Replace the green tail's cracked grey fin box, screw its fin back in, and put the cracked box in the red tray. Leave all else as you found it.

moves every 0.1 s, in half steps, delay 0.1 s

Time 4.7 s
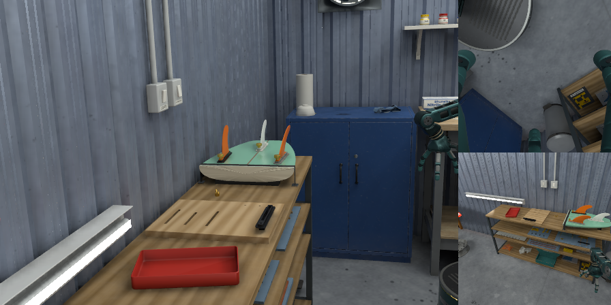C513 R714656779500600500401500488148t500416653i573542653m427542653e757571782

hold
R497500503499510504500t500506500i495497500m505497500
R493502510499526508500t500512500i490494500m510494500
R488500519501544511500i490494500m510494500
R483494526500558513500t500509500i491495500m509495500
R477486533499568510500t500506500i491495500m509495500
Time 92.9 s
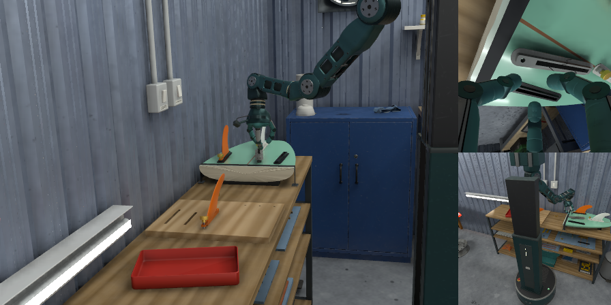C513 R524609748511592538511461591037t500473652i523513653m477513652e571550698

R434508424495412469500
R438508419495410471500
R442504412490408472500
R446500407487408475500
R451498403486408477500
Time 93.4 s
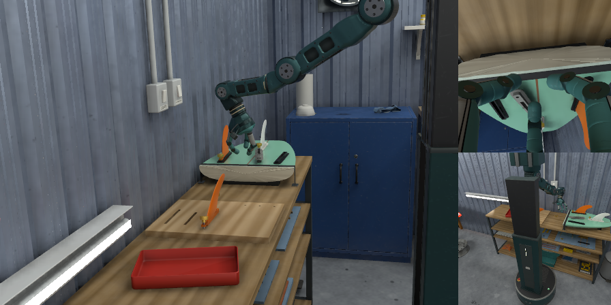C513 R506611727504592538428476565037t500473652i523513653m477513652e550535690

R457496398488408477500
R461492393489408475500
R466490390490408474500
R468488389490408474500
R473490388491408474500
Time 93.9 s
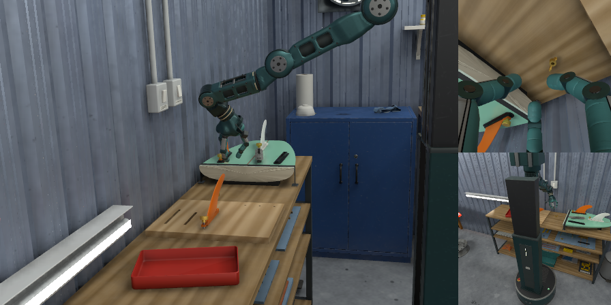C513 R493609694497597525403503476037t500473652i523513653m477513652e538528667

R473488388493408475500
R478490390495406477500
R481490389494406479500
R487494391496406480500
R485496395497406484500
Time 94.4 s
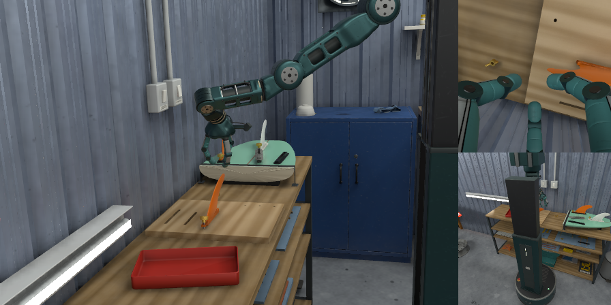C513 R487606667499598518452516414037t500473652i523513653m477513652e542535650

R487502401496404486500
R490506407496404486500
R492512413495404488500
R492520420496406492500
R493530431495410494500
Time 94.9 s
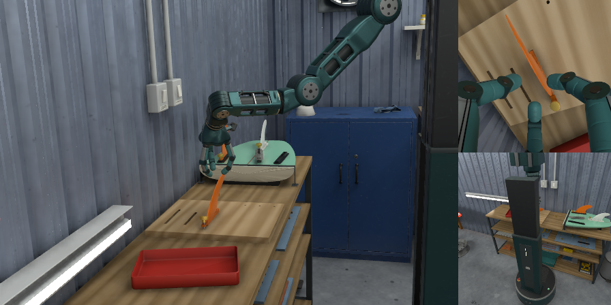C513 R483608640497599513541513410037t500473652i523513653m477513652e553546638

R494538441495414496500
R494544454494422500500
R494548467495430503500
R493548481495444503500
R494540492495460503500
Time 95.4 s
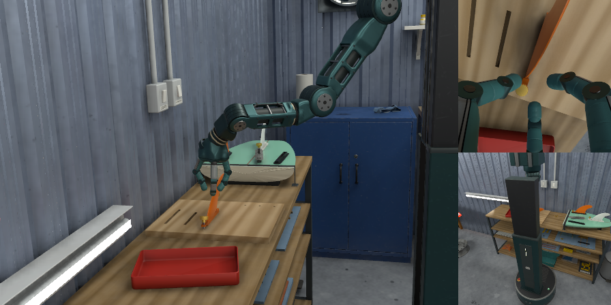C513 R480620626491599506593511466037t500473652i523513653m477513652e564556639

R499524497495478503500
hold
hold
hold
hold
R498514506t500502500i497498500m502499500
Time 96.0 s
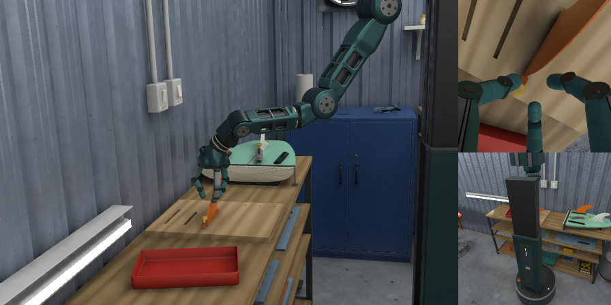C513 R480623626489599503596511475037t500473652i523513653m477513652e565557640

R497528510i497499499
R496532511t500506498i491495496m508495497
R498532512t500503500i498499500m503498500
R498530512t500504499i495497498m505497498
R497526510501500498500t500499501i502501502m499501502
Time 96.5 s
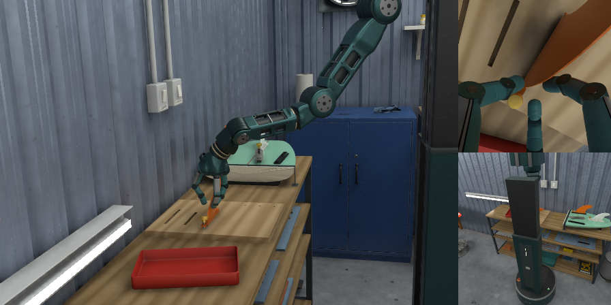C513 R480630628490599503596511475026t500478652i517510651m482510651e563556641

R498518506t500503501i498499501m502499501
R501512504
R499506502t500504500i497498500m504498500
R499502502t500505500i496498500m504498500
Rt500505500i496498500m504498500
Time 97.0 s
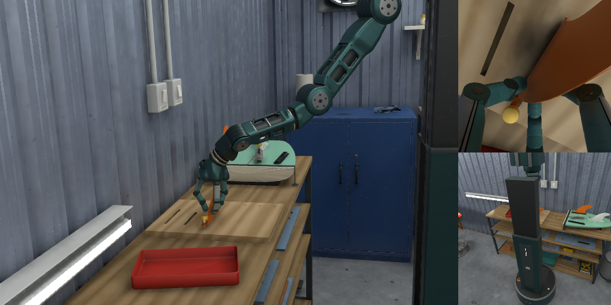C513 R479634630490600503596510475021t500481653i516509652m484509652e561554641

Rt500505500i496498500m504498500
Rt500505500i496498500m504498500
Rt500505500i496498500m504498500
Rt500500499i501500500m504498500
Rt500499499m504497500
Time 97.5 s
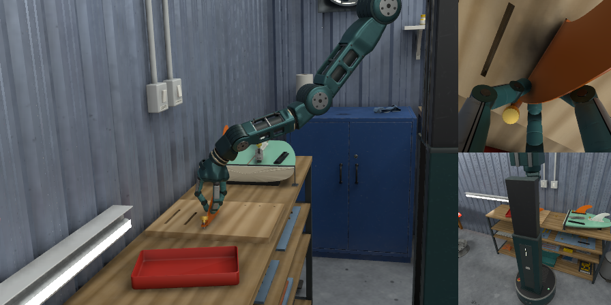C513 R479634630490599503596510475010t500487653i512507653m490506653e561554641

Rm504497500
Rm505497500
Rt500503499i495497498m504498498
R500496500t500509496i488493494m510494493
R500492500t500515493i482490489m516491488
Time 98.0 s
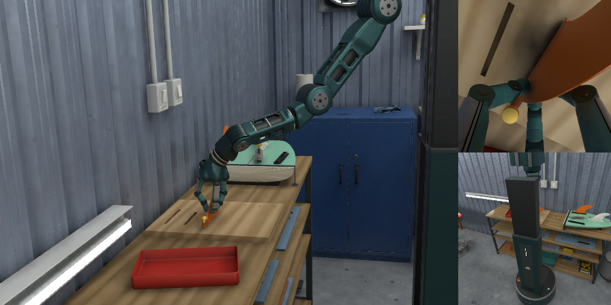C513 R480634630490599503596510475007t500485652i511506652m494503653e561554641

R500486500t500516492m516491488
R500480500t500516492
R500474500m515491489
R500470500m515491489
R500466500t500515492i485491490m514491489
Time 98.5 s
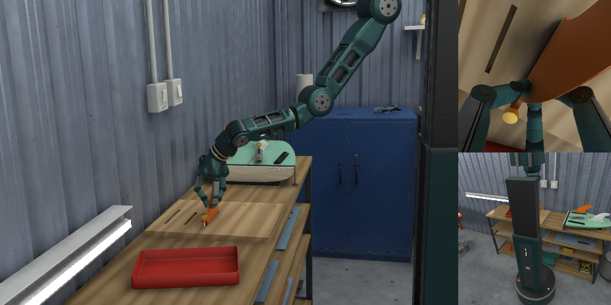C513 R479630630490599503596510475002t500487652i508505650m496502651e563556641

R500466500
R500478500
hold
Rm514491490
hold
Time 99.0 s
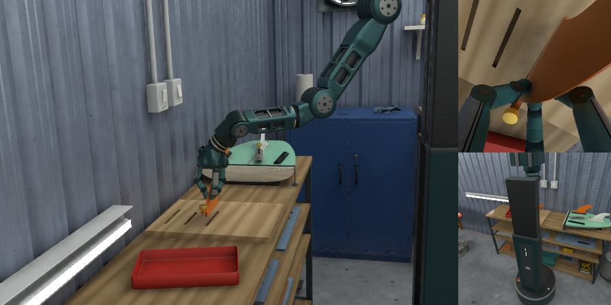C513 R479624630490600503596510475002t500487652i508504650m496503651e565557642

R501498503500504500500m514490490
R501496511498518499500m514490490
R502494520496536499500m514490490
R504494533496554499500m514490490
R506494542494568500500m513490490
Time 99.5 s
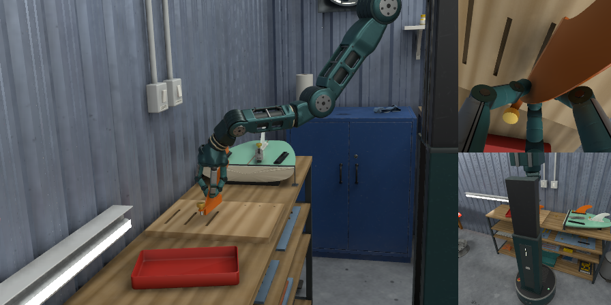C513 R480623634492600503587508451002t500487652i508504650m496503651e563556642

R506490548494580500500m513490490
R508490555494588500500t500516491m513490490
R508490561495592503500m513490490
R510490566495594503500m513490490
R511488571495596503500m513490490
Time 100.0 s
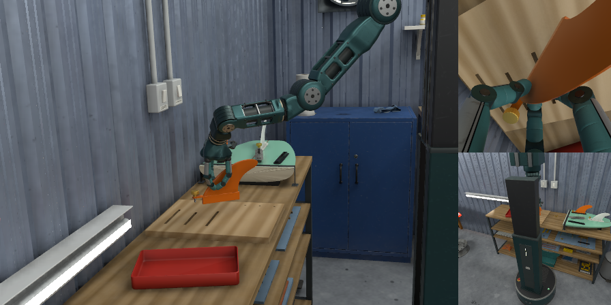C513 R483621650492600503522505402002t500487652i508504650m496503651e554549644

R513486578494598505500m513490490
R516486581494596505500m513490490
R518486583494596505500m513490490
R519484586494596505500m513490490
R520484588494596505500m513490490
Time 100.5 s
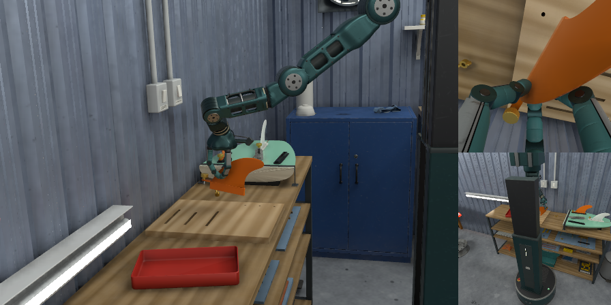C513 R488617672491599505435498424002t500487652i508504650m496503651e544538656

R522484589494596506500m513490490
R523484591494596506500m512490490
R526484590494596506500m512490490
R526482590494596505500m512490490
R528484591494596505500m512490491
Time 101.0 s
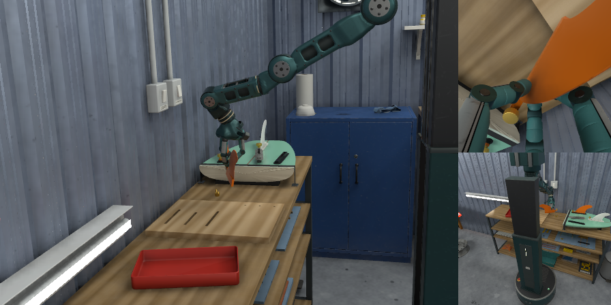C513 R494614694491599507400491498002t500487652i508504650m496503651e541532672

R530482591494596505500m512490491
R532484590495596503500m512490491
R533482588495596503500m512490491e533496574
R538482586496596501500m512490491
R541484582494596500500m512490491
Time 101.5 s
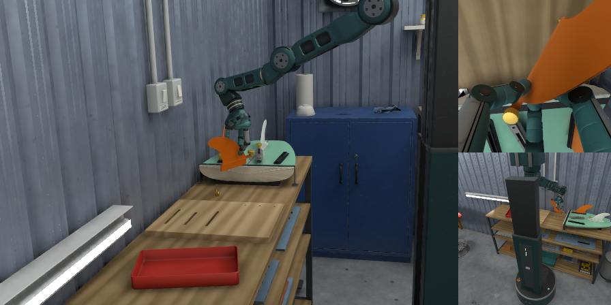C513 R503609719495599509439490579002t500487652i508504650m496503651e546526694

R542482580494596500500m512490491
R547482578494596500500m512490491
R551482571495596503500m512490491
R555482564498596506500m511490491
R559484559500596506500m511490491
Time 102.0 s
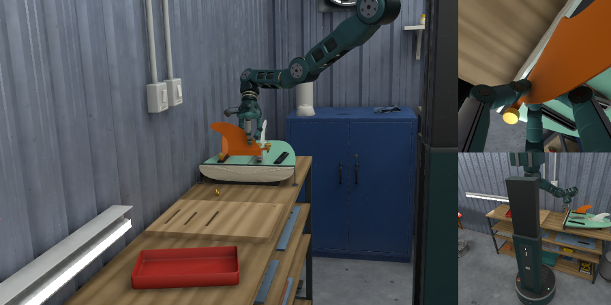C513 R518604742500600504535496594002t500487652i508504650m495503651e568541706

R562486555502596507500m511490491
R562488549503596509500m511490491
R559492544503596509500m511490492
R557498539503592509500m511490492
R554500534505586510500m511490492
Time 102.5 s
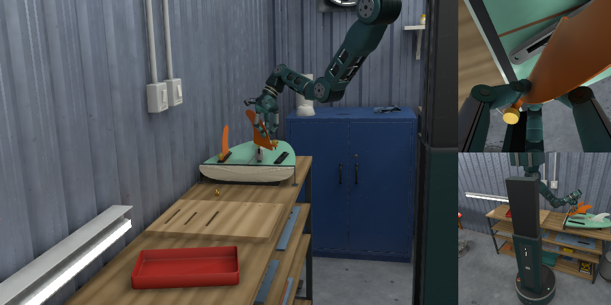C513 R533601754497600507593500538002t500487652i508504650m495503651e584554702

R550506528503580509500m511490492
R545510525504572508500m511490492
R536514518505556506500m511490492
R525520512503542505500m511490492
R513526506501522503500i485491490m511490492
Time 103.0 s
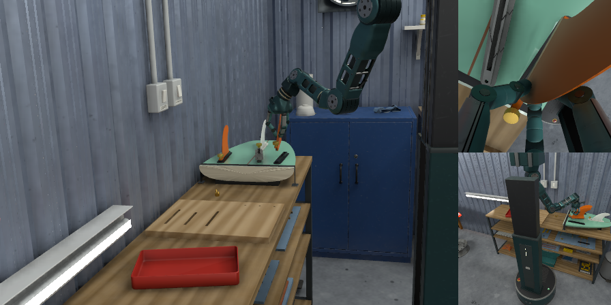C513 R546604761496599512596507473002t500487652i508504650m495503651e594563692

R504526501500506500500m510490492
R501518498m510490492
Rm510490492
R500500500502500501500m510490492
R500498500t501517491m510490492
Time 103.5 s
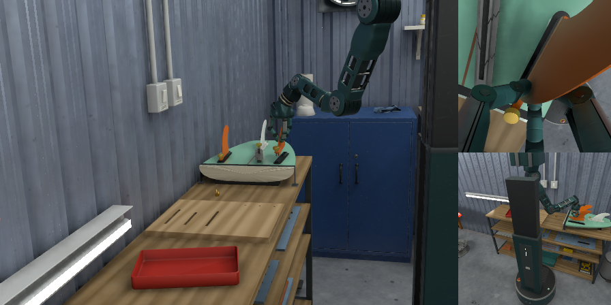C513 R547609761496599513594508467002t500487652i507504650m495503651e596565690

Rm510490492
Rm510490492
Rt501516491m510490493
R500502500497500501500t501516491m510490493
R503508499496502501500m510490493
R504512499496502501500m510490492
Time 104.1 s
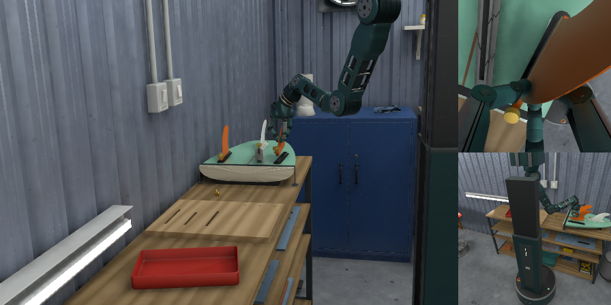C513 R547610761496599512594508466002t500487652i507504650m495503652e596565690

R502510501m510490492
R500506500i485491489m510490492
R500506500i485490489m509490492
R503506499i485490489m509490492
R503504499m509490493
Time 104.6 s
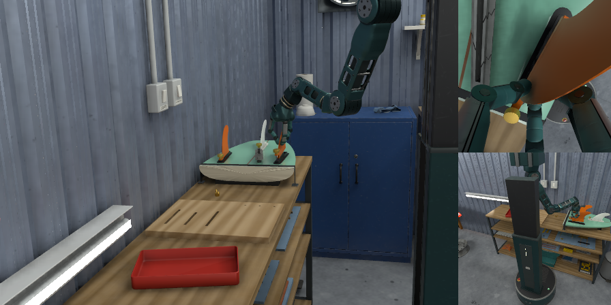C513 R547612761495599511594508466002t500487652i507504650m495503651e596565690

R503502499t501516491m509490493
R504500499t501516491i485490489m509490493
R504500499t501516491i485490489m509490493
Rt501516491i485490489m509490493
R501502498t501516491i485490489m509490493
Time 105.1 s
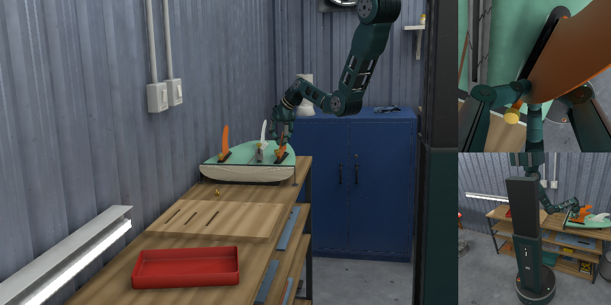C513 R548613761495599511594508466002t500487652i507504650m495503651e596565690

R498506499497500501500t501516491i485490489m509490493
R496506499t501516491i485490489m509490493
R498504499496500501500i485491490m509490493
R498504499493500502500m509490493
R501504504491500503500m509490493
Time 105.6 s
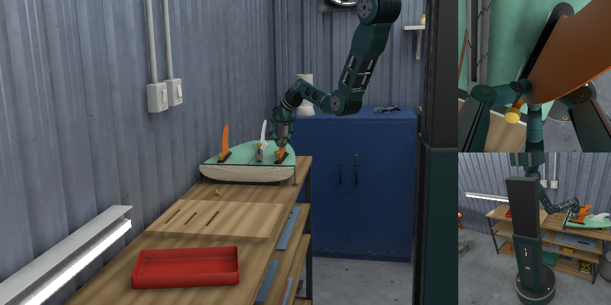C513 R547614761494600508594508465001t500487652i507504650m495503651e596565691

R503504505491500503500m509490493
R503504505492500504500m509490493
R503502505495500503500t501517490m509490493
Rt501517490m509490493
Rt501517490m509490493
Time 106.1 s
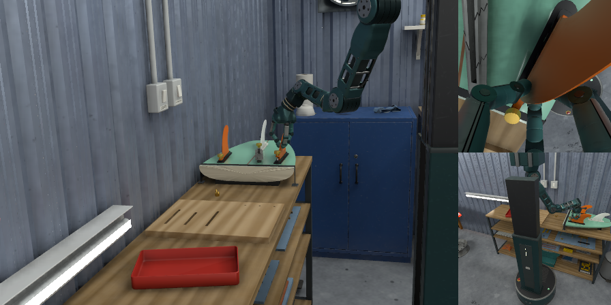C513 R548615762492600501593508465001t500487652i507504650m495503651e596563694

Rm509490493
Rm509490493
R500500500t501517491m509490493
Rt501517491m509490493
R500504500t501517491m509490493
R500508500t501517491m509490494
R500510500t501517490m509490493
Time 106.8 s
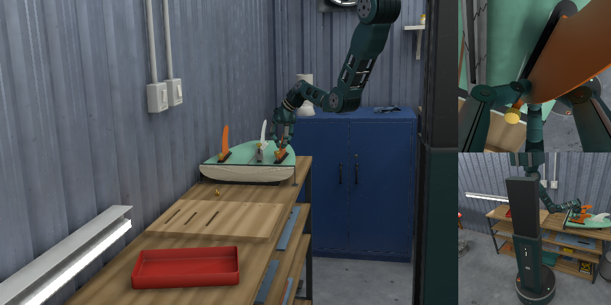C513 R548616762492600501593508465001t500487652i507504650m495503652e596563695

R500510500501500498500t501513493i489493493m507492495
R500510500t500504498i496498498m502497498
R500508500t500499500i501500500m499500500
R500506500t500499500i501501500m499501500
Rt500499500i502501500m498501500
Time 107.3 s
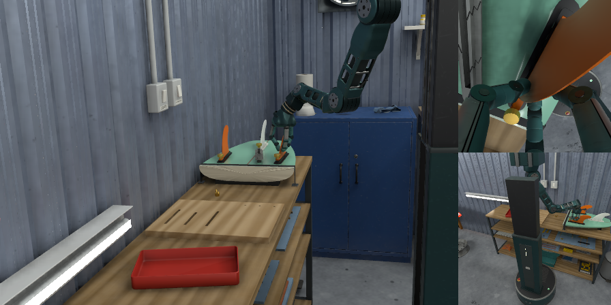C513 R548619762493600501593507465004t500485653i508505651m494503652e596562695

R500502500t500498499m498501499
Rt500495499i505503500m493504499
Rt500489500i513507501m486508500
Rt500491500i511507501
Rt500496500m491505501
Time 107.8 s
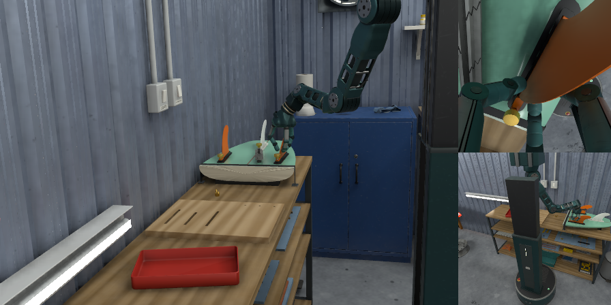C513 R548619762492600501593508465027t500476652i518511651m483510651e596562695

Ri503502501
Rm498501501
R501500498
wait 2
Rt500500501
hold
R499498496498500499500
R497496491499498497500
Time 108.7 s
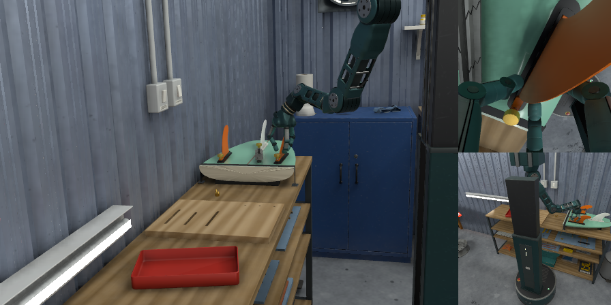C513 R548619761493600501593507465033t500475653i521512652m479512653e596563694

R493494483501496498500
R490494474499494496500
R486492466499492496500
R481490460499490496500
R482492459500488494500
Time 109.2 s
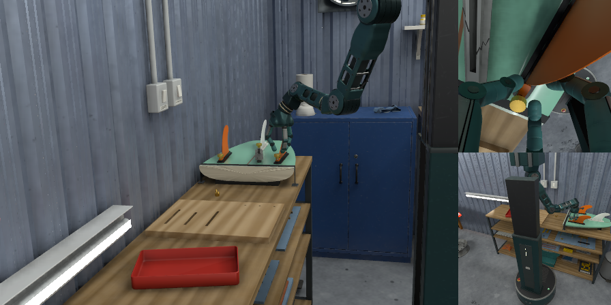C513 R544617754496600500596504471033t500476653i521512652m479512653e595564690

R483498461500488494500
R486500470499478496500
R492500481499458497500
R497502491501432498500
R499506497500410500500
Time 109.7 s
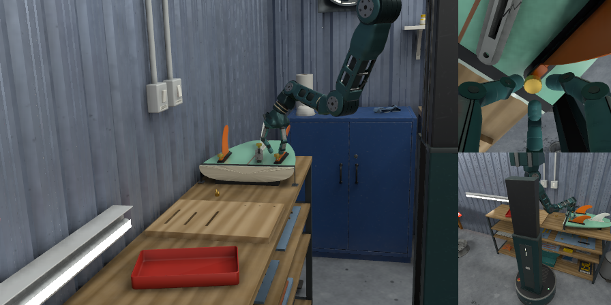C513 R541617747501600501600499506033t500476653i521512652m479512653e592564691

R500510500500398500500
R499510502502392501500
R497510501502390501500
R498510499502392501500
R500508500503392499500
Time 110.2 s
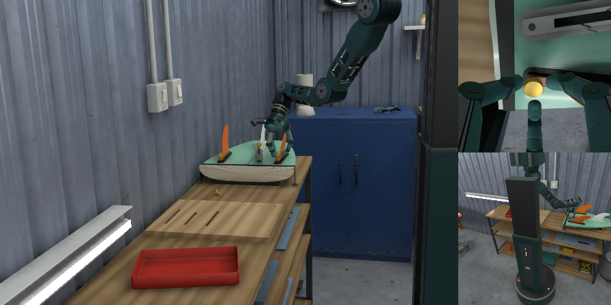C513 R541620747499600502548499588033t500476653i521512652m479512653e584552705

R500504500503392499500
R498500499503392499500
R498500499503392499500
R498500499501392496500
R499498497501392496500
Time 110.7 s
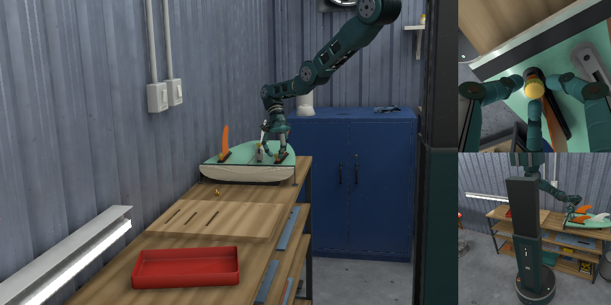C513 R541621747498600503459496591033t500476653i521512652m479512653e573540711

R499498497503392497500
R501502498503392497500
R501500498501392496500
R501500498501392496500
R501500498503392497500
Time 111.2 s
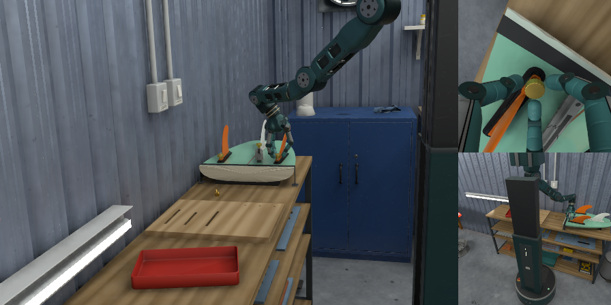C513 R541620747498600502400498501033t500476653i521512652m479512653e570548700

R501502498501392496500
R503502499499392496500
R502500501499392497500
R502500501501392498500
R501500498501392498500
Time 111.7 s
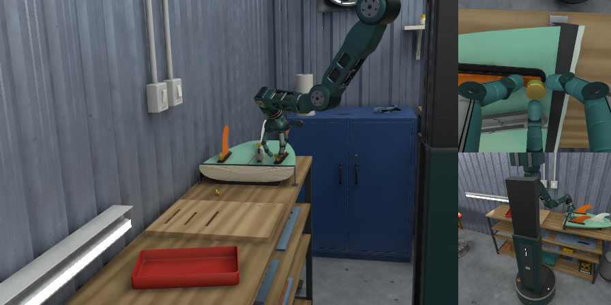C513 R541620747499600500448500414033t500476653i521512652m479512653e581561686

R501500498501392498500
R502500501500392500500
R502500501500402500500t500506500i496498500m505497500
R502500501500422500500
R502500501500450500500t500506500i496498500
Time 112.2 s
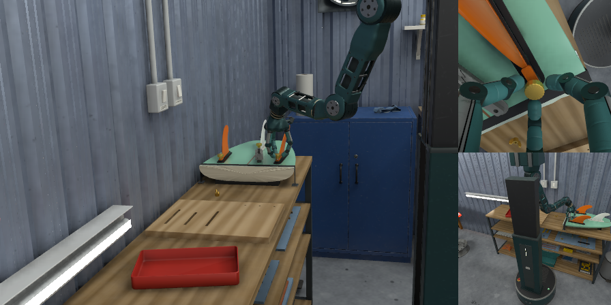C513 R541620747500600500538499407026t500480653i519511652m482510653e591567681

Rt500504500i496498500m504498500
R500502500500496500500t500503498i497498499m504498498
Rt500506497i494496497m509495496
Rt500507496i493496496m510494494
R500500500500514500500t500508496i492495495m511494494
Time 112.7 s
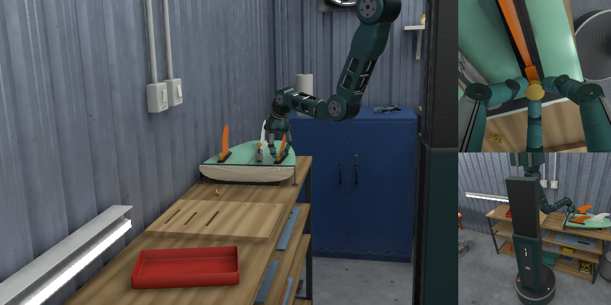C513 R541620747500600500546500411021t500482652i516509652m483510653e592567681

R500500500500538500500i492496496
R501500498500566500500
R501500498500590500500m511494495
R500500500500604500500t500508496i492496496m512493494
R500500500500610500500t500510496i491495495m513492493
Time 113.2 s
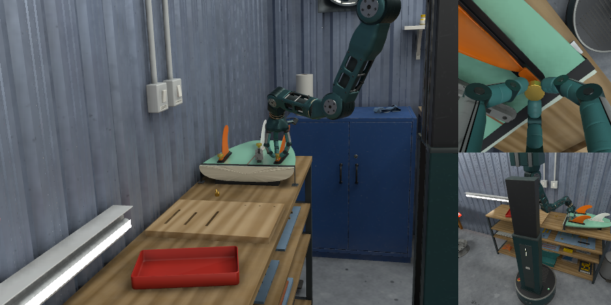C513 R541621747499600499481499402020t500482652i515509651m484509652e585564683

R500500500502610501500i489494494m515492492
R500500500501610503500t500511495i488494494m515491492
R500500500501610503500
R499500502499610502500
R499500502499610504500
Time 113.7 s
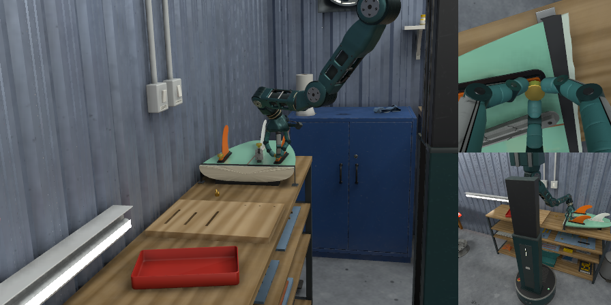C513 R541621746498600502409499458019t500483652i515509651m484509652e575556692

R499500502499610504500
R499500502499610504500
R499500502497610503500
R501500504497610503500
R501500504499610504500
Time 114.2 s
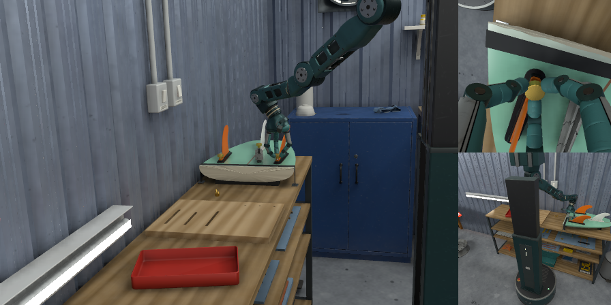C513 R541621746499600503425497566019t500483652i515509651m484509652e568537710

R501500503498610506500
R501500503498612506500
R501500504498612506500
R501500504498612506500
R503500503499610504500
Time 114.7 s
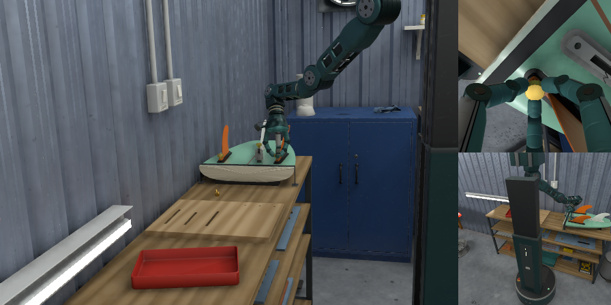C513 R541621746500600502519498598019t500483652i516509651m484509652e579547708

R503500503499610504500
R503500503499612504500
R503500503497612501500
R503500503499612502500
R504500501501612503500
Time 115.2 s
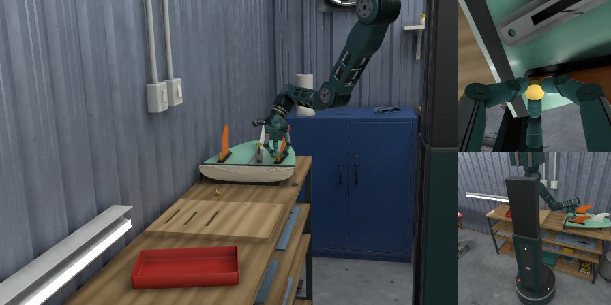C513 R541621747501600500594499533019t500482652i515509651m484509652e590560696

R504500501502612501500
R504500501502612501500
R502500501502600501500t500506497i494497497m508496496
R502498501504578501500t500500501i500500501m501500500
R502498501504552501500t500499500i501501500m499500500
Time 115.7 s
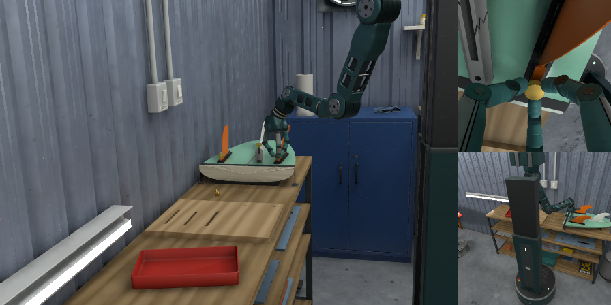C513 R541621747501600498582498443021t500482652i516509651m484509652e593567684

R502500501504524501500t500498500i502501500m499501500
Rt500498499i502501499m499501499
Rt500498500i503502500m498501500
Rt500497500i502501500m497502500
Rt500498500
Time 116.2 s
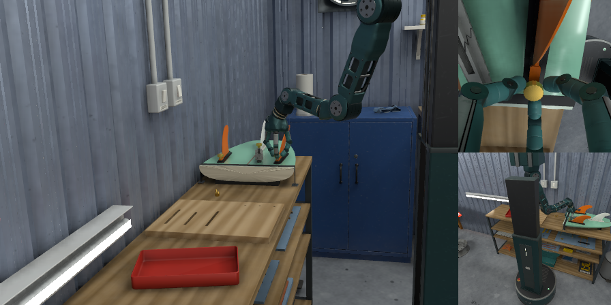C513 R541621747500600500576500435026t500479652i518511651m481511652e594567682

R500498500500488500500
R501498498500464500500t500499500i502501501
R500500500500438500500t500499500
R499500502500412500500i502501501
R499498502500396500500t500499500
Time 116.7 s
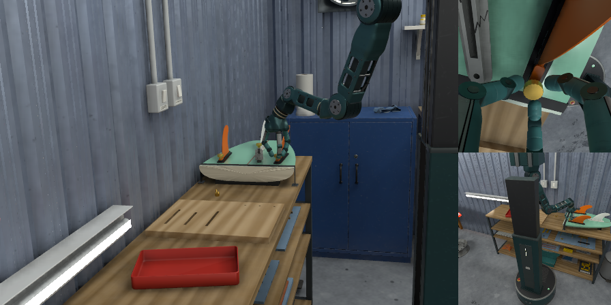C513 R541621746501600500597499474031t500476652i520512652m479512652e594566686

R499498502499390502500i501501500m499500500
R499498502499390502500
R499498502502390501500
R500500500504390501500
R500500500504390501500
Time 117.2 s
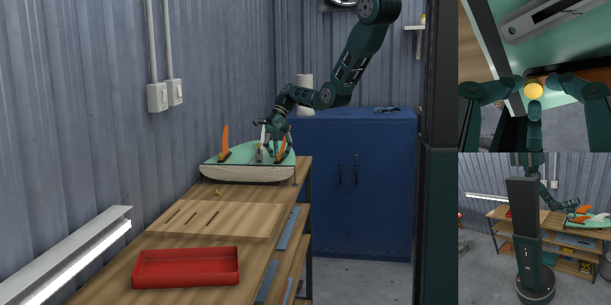C513 R541620747500600502578499563033t500475652i521512652m479512652e589558698

R500500500503390499500
R498498499503390497500
R498498499503390497500
R498500499501392496500
R498500499501392496500
